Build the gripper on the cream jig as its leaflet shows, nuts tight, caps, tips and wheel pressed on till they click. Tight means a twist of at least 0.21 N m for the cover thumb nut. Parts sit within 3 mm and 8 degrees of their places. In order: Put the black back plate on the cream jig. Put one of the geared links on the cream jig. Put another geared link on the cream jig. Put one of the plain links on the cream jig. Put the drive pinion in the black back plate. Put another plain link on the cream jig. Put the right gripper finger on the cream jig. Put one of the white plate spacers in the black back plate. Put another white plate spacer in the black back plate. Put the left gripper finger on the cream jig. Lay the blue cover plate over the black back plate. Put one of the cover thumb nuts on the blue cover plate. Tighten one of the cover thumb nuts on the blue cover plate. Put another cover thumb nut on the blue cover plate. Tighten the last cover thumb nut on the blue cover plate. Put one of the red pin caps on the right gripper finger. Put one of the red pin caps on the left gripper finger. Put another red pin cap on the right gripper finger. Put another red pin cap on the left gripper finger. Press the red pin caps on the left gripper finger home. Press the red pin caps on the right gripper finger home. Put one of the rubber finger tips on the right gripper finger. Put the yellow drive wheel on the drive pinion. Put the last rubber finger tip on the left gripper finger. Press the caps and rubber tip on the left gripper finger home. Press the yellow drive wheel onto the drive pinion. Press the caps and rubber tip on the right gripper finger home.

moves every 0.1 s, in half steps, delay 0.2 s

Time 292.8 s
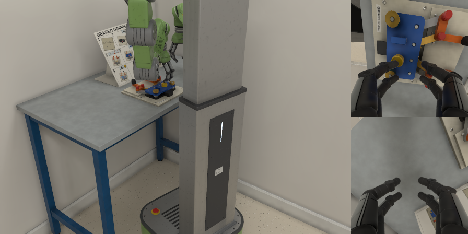C529 R508670732499600500406499467037t518474647i518526647m482526646r482474647e543616664 L484676675501600499416502554047t519532646i518469645m482468647r482532647e472636603

L496480499
L488482514503504505500i500500499
L477488534504506507500i500502497
L461492559508510510500
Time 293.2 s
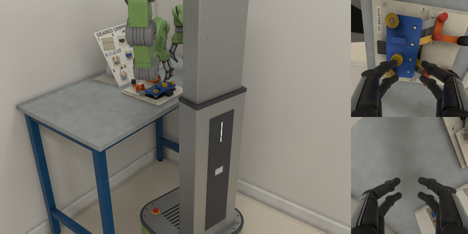C529 R508671733499600500406499467037t518474647i518526647m482526646r482474647e543617664 L484674676500600500416500553051t519532646i518466649m482468647r482532647e472636603

L451494577509512513500
L454494571508512510500
L466496554506508508500
L482506524505504505500
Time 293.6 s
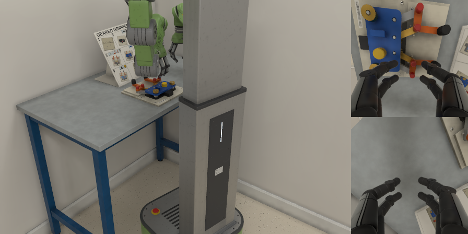C529 R508670733499600500406499467037t518474647i518526647m482526646r482474647e543616664 L477672687494600504419493559048t519532646i518468647m482468647r482532647e472634612

L494516507
L501518496
L501512496
L499514498
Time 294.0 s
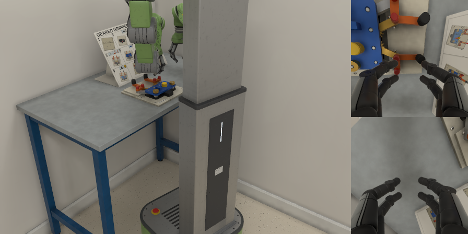C529 R508671733499600500406499467037t518474647i518526647m482526646r482474647e543616664 L472673694491599507422489562048t519532646i518468647m482468647r482532647e472633616

L498518500
L500520498500500498500
L501524496497500495500
L499530496494500492500
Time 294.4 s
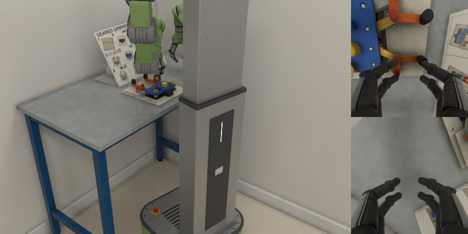C529 R508671733499600500406499467037t518474647i518526647m482526646r482474647e543616664 L472676694491599507422488562048t519532646i518468646m482468646r482532647e472634616

L499534496492500492500
L499534496492500492500t500497501i500498502m500497502
L501534494492500492500
L501534494t499496501i500497503m500496503
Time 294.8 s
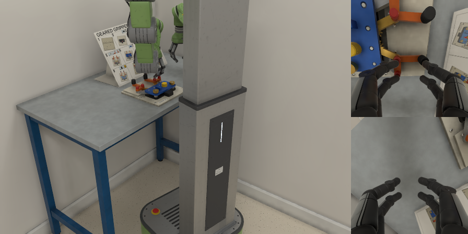C529 R508670732499600500406499467037t518474647i518526647m482526646r482474647e543616664 L472677694495600505422493562049t519534646i518470645m482470645r482532647e471633618

L504534493495500495500t499496501
Lt499495501i500496503m500495503
Lm500495502
L504536493499500498500m500494502
